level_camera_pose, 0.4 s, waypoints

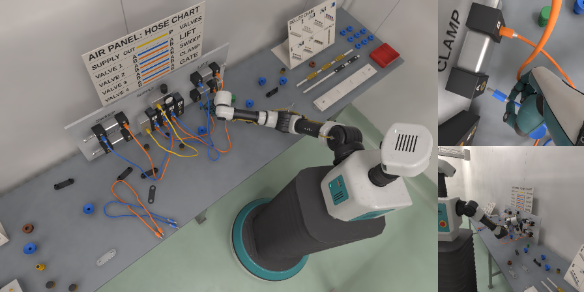R 63 1355 854, -75 66 -1, 59 67 46, 0, tips 17 37 106, 19 53 108, 7 45 62, -10 43 56, -22 42 51. Base. Camera 2301, 10 90 43, 99 -11 0
R516839464425566499559567546000t500500500i500500500m500500500r500500500l500500500 B500500500

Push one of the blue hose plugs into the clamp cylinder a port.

R514839466425566499559567546000t501507497i501493496m500499501l501499500
